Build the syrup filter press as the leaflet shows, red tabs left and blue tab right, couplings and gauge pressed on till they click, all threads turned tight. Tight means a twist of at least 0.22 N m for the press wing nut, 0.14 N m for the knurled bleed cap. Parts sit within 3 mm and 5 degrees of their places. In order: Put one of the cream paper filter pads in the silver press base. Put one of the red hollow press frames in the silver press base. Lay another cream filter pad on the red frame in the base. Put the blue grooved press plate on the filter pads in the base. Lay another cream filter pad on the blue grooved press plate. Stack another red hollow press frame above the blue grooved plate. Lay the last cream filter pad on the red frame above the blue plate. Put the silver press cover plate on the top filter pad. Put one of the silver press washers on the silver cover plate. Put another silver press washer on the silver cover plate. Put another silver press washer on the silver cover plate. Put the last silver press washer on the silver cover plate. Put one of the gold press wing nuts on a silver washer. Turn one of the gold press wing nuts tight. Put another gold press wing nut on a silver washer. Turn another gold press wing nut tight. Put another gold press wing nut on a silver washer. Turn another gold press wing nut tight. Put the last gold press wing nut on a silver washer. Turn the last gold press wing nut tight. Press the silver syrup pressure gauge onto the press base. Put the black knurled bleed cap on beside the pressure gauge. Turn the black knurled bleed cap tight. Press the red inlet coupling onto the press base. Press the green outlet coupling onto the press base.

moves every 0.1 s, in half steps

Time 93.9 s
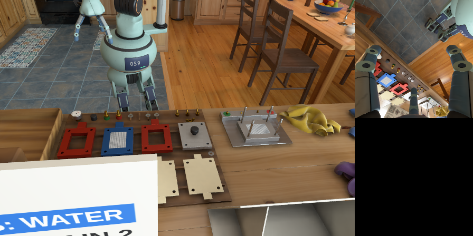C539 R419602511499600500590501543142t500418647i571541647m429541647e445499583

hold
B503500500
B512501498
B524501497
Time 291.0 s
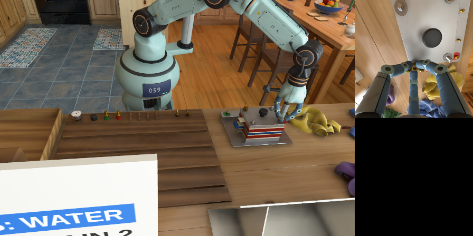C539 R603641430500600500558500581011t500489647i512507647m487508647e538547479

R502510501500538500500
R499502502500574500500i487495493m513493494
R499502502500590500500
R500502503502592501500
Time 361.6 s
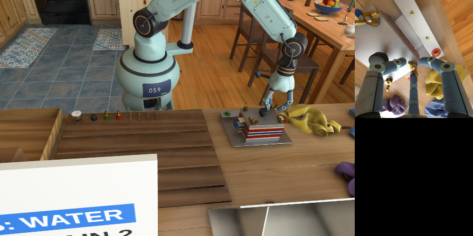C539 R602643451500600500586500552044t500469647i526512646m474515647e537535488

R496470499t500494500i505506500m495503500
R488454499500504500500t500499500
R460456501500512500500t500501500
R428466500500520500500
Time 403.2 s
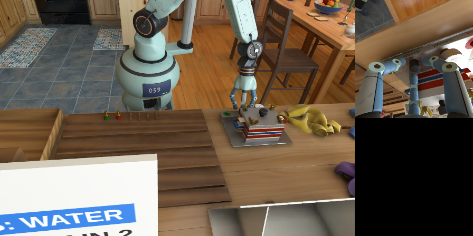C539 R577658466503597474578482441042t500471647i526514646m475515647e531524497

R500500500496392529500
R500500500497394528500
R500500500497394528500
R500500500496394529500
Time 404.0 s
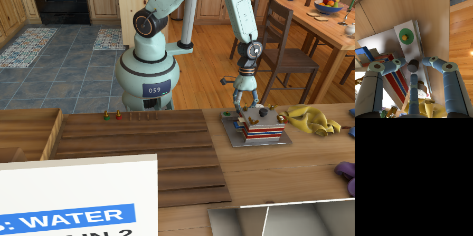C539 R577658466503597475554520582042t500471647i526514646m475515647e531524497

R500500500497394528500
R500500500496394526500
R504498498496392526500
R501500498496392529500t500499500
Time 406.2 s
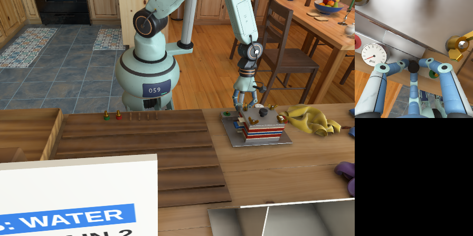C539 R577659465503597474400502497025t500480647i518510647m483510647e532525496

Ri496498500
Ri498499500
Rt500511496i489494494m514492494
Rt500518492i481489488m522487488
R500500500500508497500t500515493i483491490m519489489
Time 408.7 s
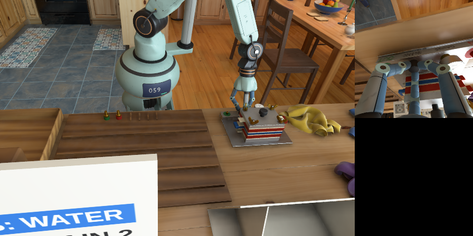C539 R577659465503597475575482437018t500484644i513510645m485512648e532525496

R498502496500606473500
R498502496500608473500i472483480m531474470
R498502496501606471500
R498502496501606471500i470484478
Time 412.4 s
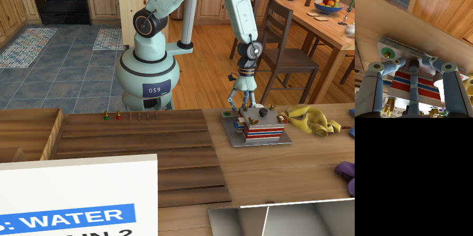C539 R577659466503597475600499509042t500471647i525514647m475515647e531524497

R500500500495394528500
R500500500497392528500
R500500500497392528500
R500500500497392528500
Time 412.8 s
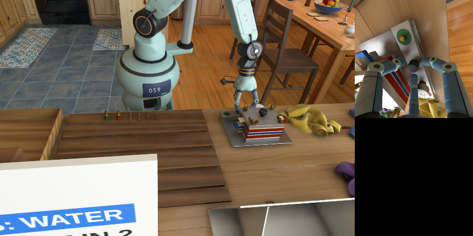C539 R577659466503597475559519579042t500471647i525514647m475515647e531524497

R500500500496392529500
R500500500495394528500
R500500500497392528500
R501498498497392528500
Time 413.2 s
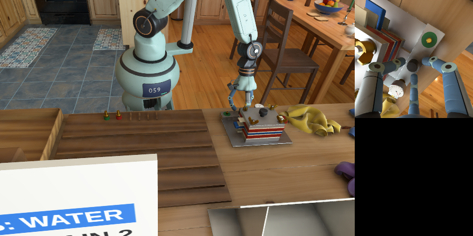C539 R577659466503597475480525595042t500471647i525514647m475515647e531524497

R501500498496392529500
R501502498496392529500
R501504496497394528500
R499504494497400525500
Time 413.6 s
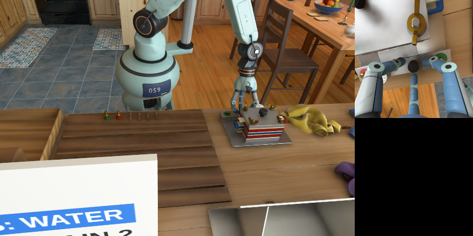C539 R577659465503597474414515549042t500471647i525514647m475515647e532525497

R500502497498436516500
hold
hold
hold
R500500500500500500500t500505500i495497500m504497500
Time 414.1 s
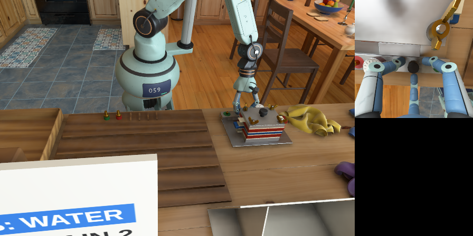C539 R577659465503597474406511532042t500471647i525514647m475515647e532525496

hold
Rt500505500i495497500m504497500
Rt500505500i494497500m505497500
Rt500505500i495497500m505497500
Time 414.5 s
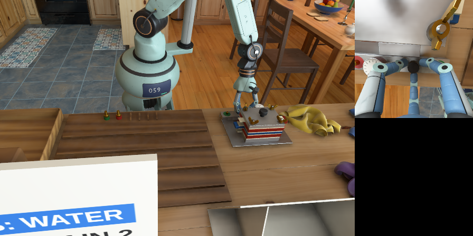C539 R577659465503597474406511532028t500478647i518511647m481511647e532525496

Rt500505500i494497500m505497500
Rt500505500i494497500m505497500
Rt500501499i498499499m502499499
Rt500510495i486492492m514492493
Rt500520489i475486482m525485483
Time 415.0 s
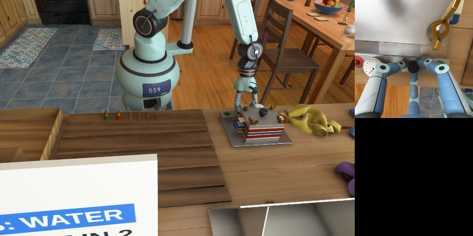C539 R577659465503597474406511532022t500480647i515509647m483510647e532525496

Rt500527484i468482474m532481475
Rt500526485i469482475
R500498500500524493500i470482476m530482477
R500498500501568481500
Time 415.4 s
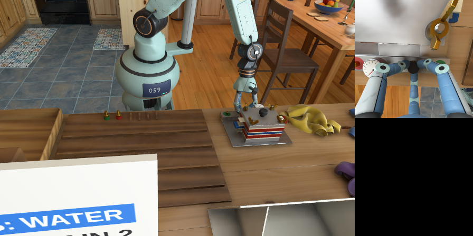C539 R577660465503597474409513539019t500482646i514508646m485510646e532525496

R500498500503600475500
R500498500503608472500
R501498498503608472500t500523487i473485481m527482480
R501498498502610470500t500521489i476487484m524483483
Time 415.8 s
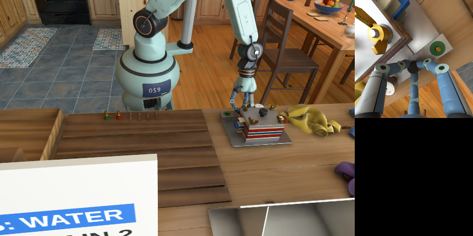C539 R577660465502597475465525590019t500481646i514507645m485510646e532525496

R501498498502612470500t500523487i473486482m527481480
R501498498502610470500t500526485i471485480m530480477
R502498497502608470500
R501500496501610471500m530479476
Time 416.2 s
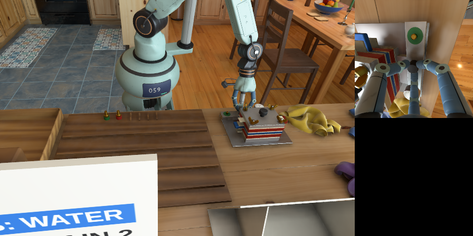C539 R577660465503597475548521585018t500482646i513507644m485510647e532525496

R501500496501610471500
R501500496502610470500
R499500494502608470500m530478474
R499500494501608471500
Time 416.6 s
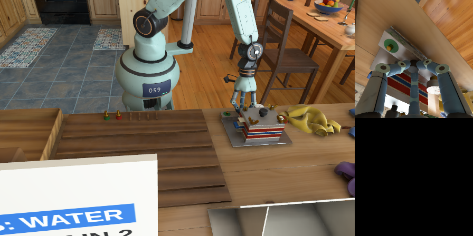C539 R577660466503597475598502520018t500483645i513508644m484511647e532525496

R499500494501608471500
R499502494501610471500t500523487m530476473
R499502494501610471500
R498502496501608471500
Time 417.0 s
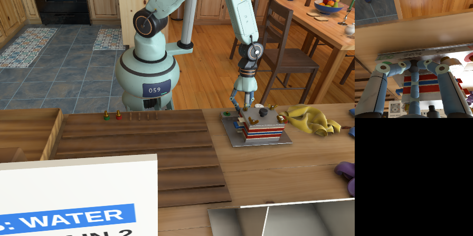C539 R577659465502597475580483443018t500484644i513509646m485512647e532525496

R496502495501610471500
R496502495501612471500t500521489i470483478m529473473
R498502496501612471500t500521488i468485477m527472473
R500502497499610470500i466488477m524470474
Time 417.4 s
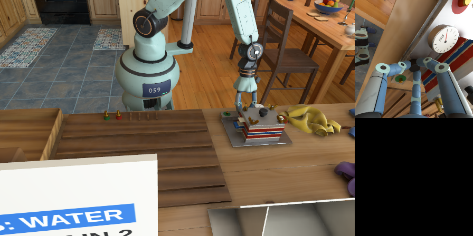C539 R577659465503597476508475403018t500484644i518504647m490514646e532525496

R500504497499586477500i463491476
R500502497500542490500i463495477m520468475
Ri463499478m517465475
Rt501522488i465501479m517463475
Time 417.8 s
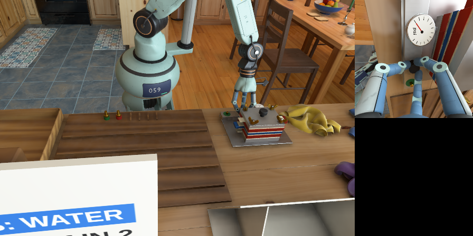C539 R578660465503597475468478408018t500484644i516499645m493517645e532525496

hold
R497502498498518496500t501526485i461500475m520461470
R497502498499550487500t501527484i460500474m521459468
R496500499499556487500t501526484i460501474m520458467
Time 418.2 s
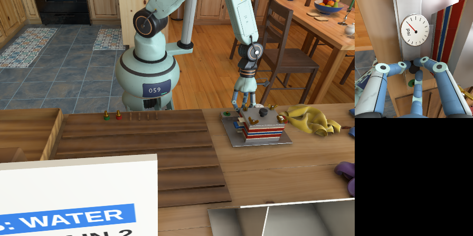C539 R578660465504597475451480415017t500484644i514498645m494518645e532525496

R493500500499530494500t502527483i461504475m519456467
Rt502527483i462506476
Rt502526484i462507477m517455468
Rt502526484i462508476
Rt501514493i477499488m516471482
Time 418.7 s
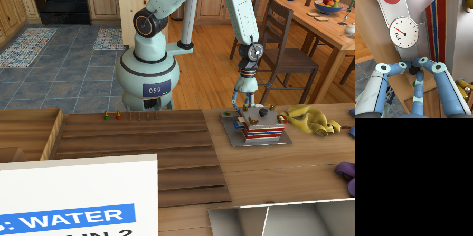C539 R578660465504597475440482422016t500485644i513498644m496519644e532525496

Rt500499500i500499500m501500500
Rt500498500i502501500m498501500
Rt500497500i502504500m496502500
Rt500490500i511511500m486504501
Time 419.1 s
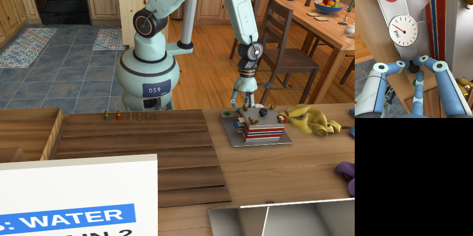C539 R577660465503597474440481422024t500481645i518497645m493520644e532525496

Rt500487501i512515501m482499502
Rt500488502i512515501m486497502
Rt500497502i503510502m491494502
R499496502i498505501
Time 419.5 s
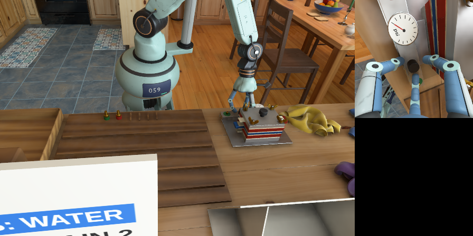C539 R577659465503597474440481422045t500469646i528514646m477517646e532525496

R500488503t500503500
R499474504t500501500m499498500
R499462509m499499500
R499450509
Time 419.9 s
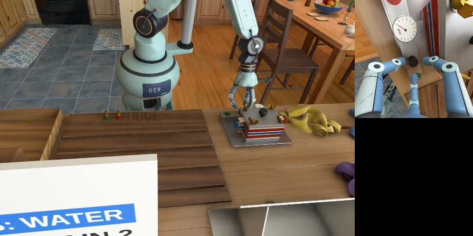C539 R577653466503597474440481422042t500471647i526514647m475515647e529522498

R498440506
R499442502506500502500
R501454498515500503500
R502460497522500504500
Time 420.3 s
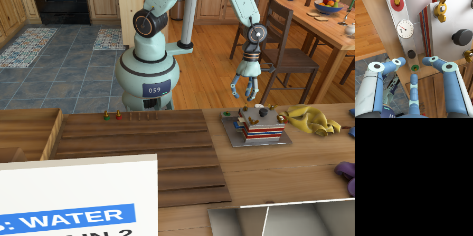C539 R577641467502598481440486421042t500471647i525514647m475515647e522516501

R502458497528500503500
R501460498528500503500
R501468498523500502500
R501480498514500500500
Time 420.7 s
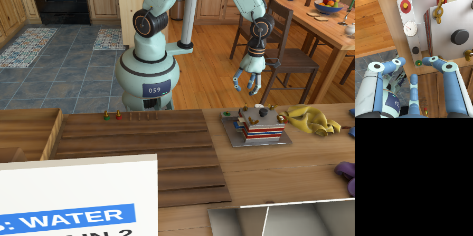C539 R577633467500600499441499420042t500471647i525514647m475515647e518514499

hold
hold
hold
R477502498500502500500t500503499i496498499m504497499
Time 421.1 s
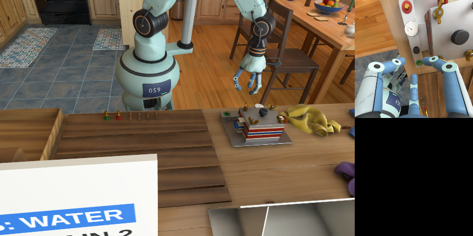C539 R576633467500600500440500420042t500471647i525514647m475515647e518514498

R449502496500504500500t500512496i486492494m515491494
R419504493500506500500t500505499i494497498m506496498
R400508492500506500500t500512496i485492494m515491493
R390512492502506501500t500495502i506504503m493504503
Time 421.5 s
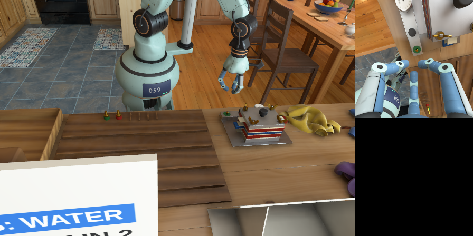C539 R558635465501600500437501422016t500482643i513508642m488507642e509510499

R385514492500508503500
R384516491499508502500
R385518492499508502500
R385518492499508502500
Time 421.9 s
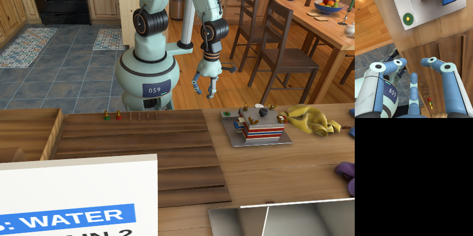C539 R532638464501600500432501426035t500474646i522513646m478513646e498506501

R385518492499506502500
R387518490500506503500
R385518489500508503500
R384518491499508502500
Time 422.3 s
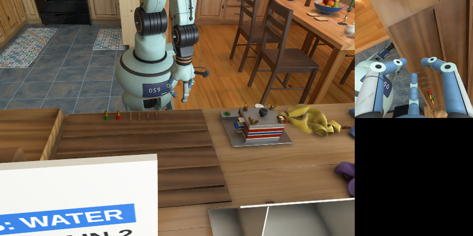C539 R507642462501600500429501430036t500474646i522513646m478513646e490504500

R384518491499508502500
R382518489499508502500
R384520491500506503500
R384520491500506503500
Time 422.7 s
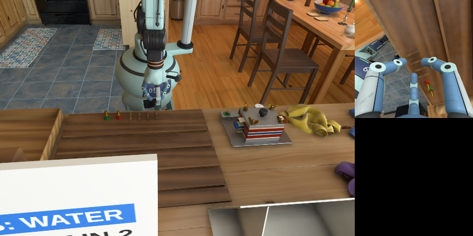C539 R481646460501600501425501434036t500474646i522513646m478513646e482504497

R382518489500508503500
R382518489498508503500
R385520489498508503500
R397520493500506503500
